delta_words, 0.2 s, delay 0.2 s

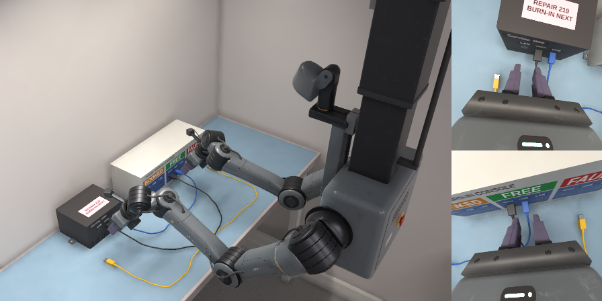R -109 1186 1620, -46 83 31, 56 0 83, 28. L -324 1187 1280, -47 83 30, 54 0 84, 27. Base. Camera 1274, 2 56 83, 100 -3 0

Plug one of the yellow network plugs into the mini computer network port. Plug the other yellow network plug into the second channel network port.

R right 81 down 3 away 52 cw 1 open 2 L right 19 down 13 near 81 ccw 2 open 3 B500500500
